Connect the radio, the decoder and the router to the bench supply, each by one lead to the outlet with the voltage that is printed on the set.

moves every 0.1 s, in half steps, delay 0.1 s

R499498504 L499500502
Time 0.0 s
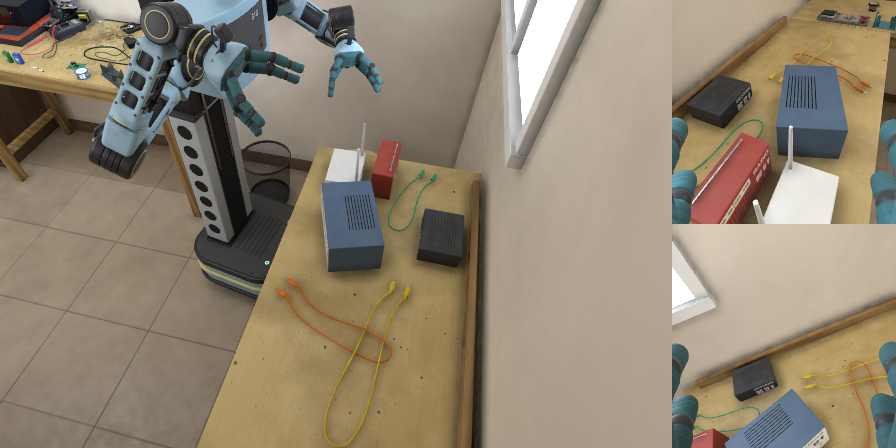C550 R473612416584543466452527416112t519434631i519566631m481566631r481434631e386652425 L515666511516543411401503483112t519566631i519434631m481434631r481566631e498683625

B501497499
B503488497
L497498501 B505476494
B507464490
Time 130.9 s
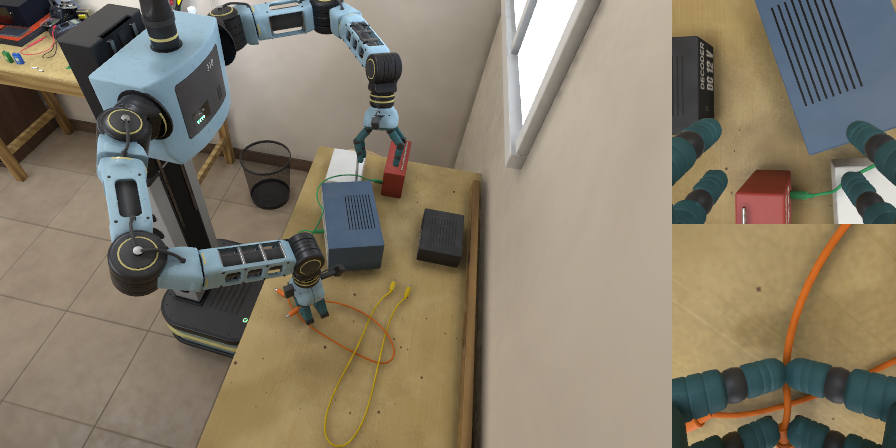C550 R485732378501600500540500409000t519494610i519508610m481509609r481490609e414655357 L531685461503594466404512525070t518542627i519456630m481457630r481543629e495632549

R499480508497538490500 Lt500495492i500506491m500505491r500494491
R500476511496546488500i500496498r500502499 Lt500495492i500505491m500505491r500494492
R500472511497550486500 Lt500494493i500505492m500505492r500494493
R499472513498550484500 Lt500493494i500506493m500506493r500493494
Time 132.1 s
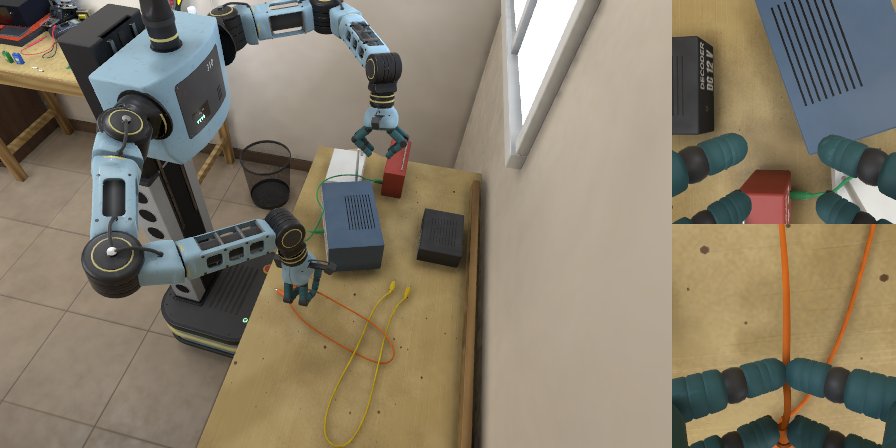C550 R485720382521597492457502410000t519494610i519508610m481509609r481490609e406652354 L531685461503594466404512525031t518523609i519475610m481475610r481525610e495632548

R490486515510550487500 Lt500495500i500503499m500503499r500496499
R489488517512550487500 Lt500495500i500504500m500504500r500496500
R487492516513550488500e490496498 Lt500495500i500506500m500505500r500495500
R486496518513552490500e493494497 Lt500495500m500505500r500495500
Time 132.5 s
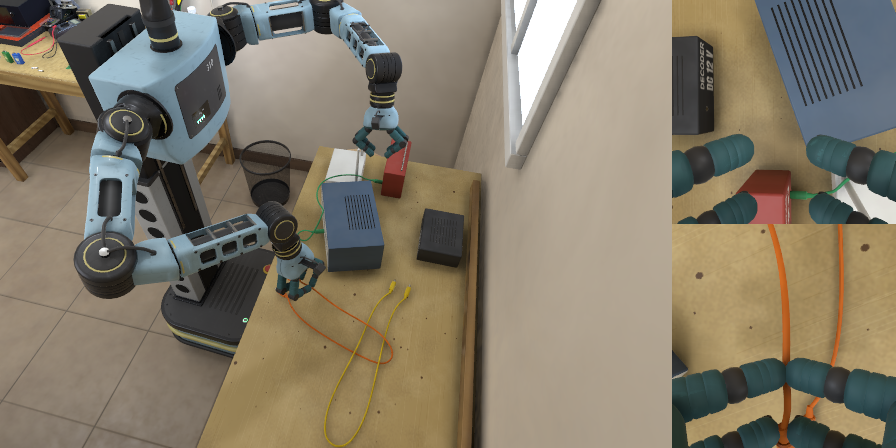C550 R484718385526596491434511426000t519494610i519508610m481509609r481490609e403652353 L531685461503594466404512525020t518516609i519480610m481480609r481520609e495632548

R486496518514552491500 Lt500495500i500506500m500505500r500495500
R485496520514550491500 Lt500495500i500506500m500505500r500495500
R485498520514550491500 Lt500495500i500506500m500505500r500495500
R483498521515550489500 Lt500495500i500506500m500505500r500495500
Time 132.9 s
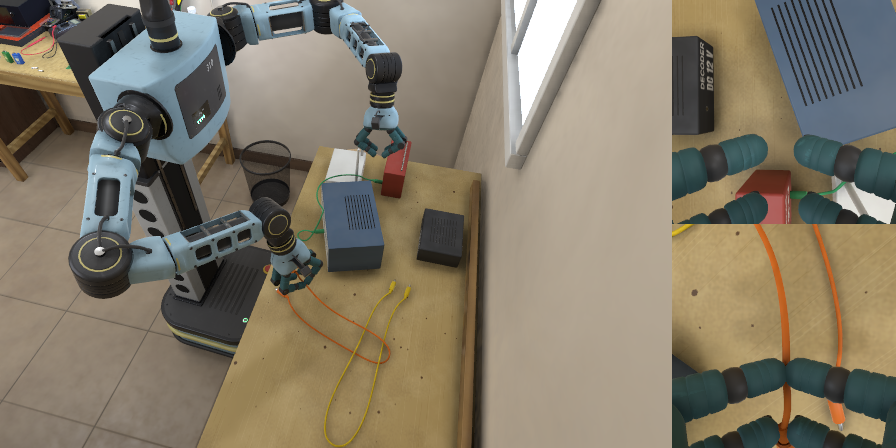C550 R482718387528596491418519446000t519494610i519508610m481509609r481490609e402651353 L531685461503594466404512525009t518511609i519486610m481485609r481515609e495632548

R483498521517550490500 Lt500495500i500506500m500505500r500495500
R485498522517550490500 Lt500495500i500506500m500505500r500495500
R485498522517550490500 Li500506500m500505500r500495500
R485498522517550490500 Li500505500m500505500r500495500
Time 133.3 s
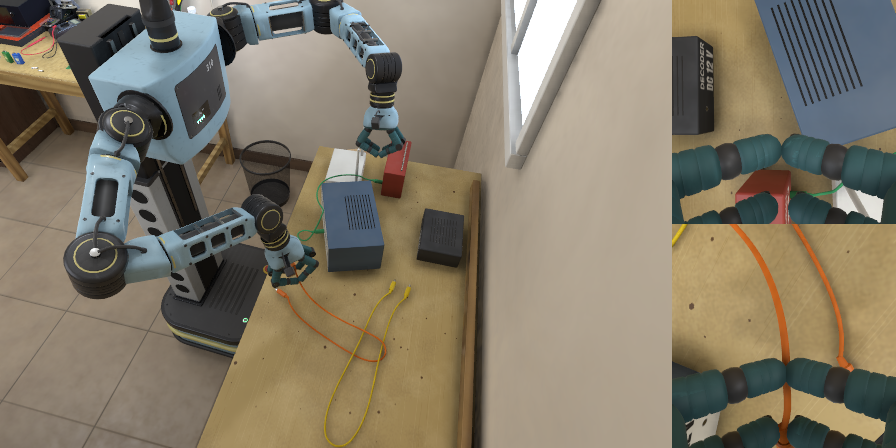C550 R479718391532594491407529476000t519494610i519508610m481509609r481490609e400652353 L531685461503594466404512525000t519506610i519492610m481491609r481508609e495632548

R484498524519550490500 Li500504499m500505500r500495500
R484500524520550493500 Lt500496497i500506496m500504497r500496497
R486502524520550493500 Lt500491493i500512489m500510491r500490491
R486504524522548494500 Lt500488488i500518482m500516484r500484484
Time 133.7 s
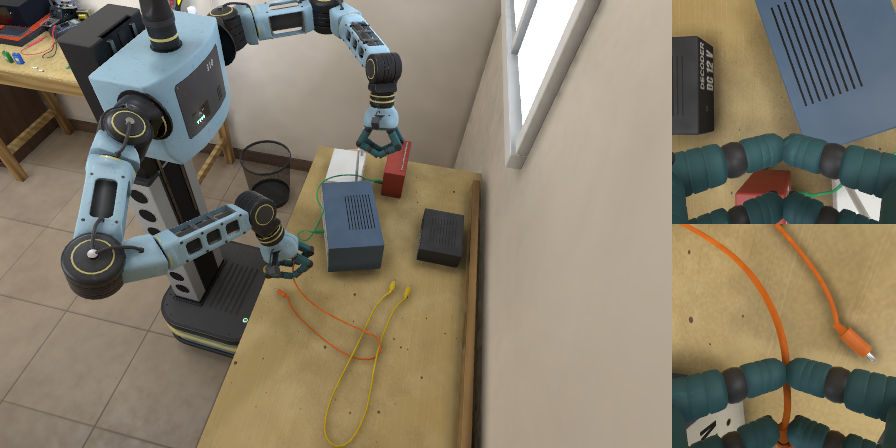C550 R477718394534594492406535507000t519494610i519508610m481509609r481490609e399652353 L531685461503594466404512525000t519504609i519494610m481494608r481505608e495632548

R490506526524548494500 Lt500487488i500519481m500517484r500484484
R490508524527546498500 Lt500488489m500516485
R492510525528546500500 Lt500489490
R493510523529544503500
